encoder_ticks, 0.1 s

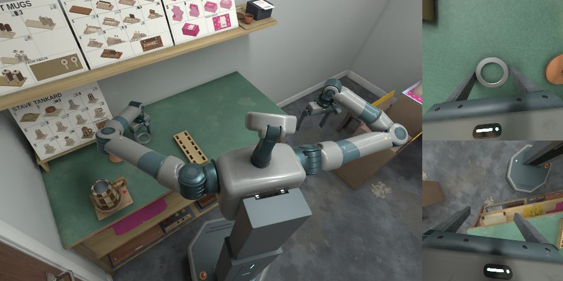R joints 47 89 -20 136 -71 109 -130, 336 -448 296, 0 0 -100, 0 100 0, 128. L joints 83 50 -102 75 90 -71 66, 672 441 14, 1 0 -100, -64 76 0, 99. Torso joints 753. Base. Camera -361 321 1226, 60 -19 -78, -24 -97 6
2579,3061,1819,3594,1242,3283,563,128,2987,2620,883,2904,3067,1243,2796,99,753,0,0,2048

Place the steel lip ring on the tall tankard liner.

2579,3061,1819,3594,1242,3283,563,128,2987,2619,883,2902,3068,1242,2795,84,753,0,0,2048
